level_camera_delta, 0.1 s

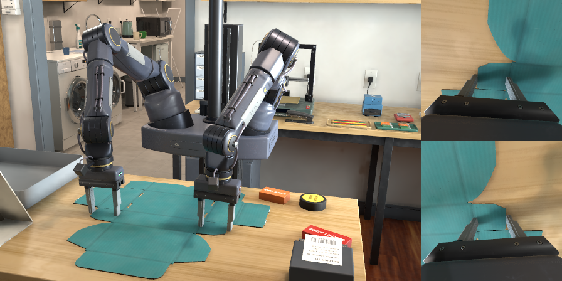R -281 535 1168, 4 100 -1, -97 4 26, 64. L 20 535 1089, -4 100 1, -97 -4 25, 64. Base. Camera 549, 0 28 96, 100 -1 0

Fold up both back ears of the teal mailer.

R505486499499499497499 L494486502501500503499 B500500500
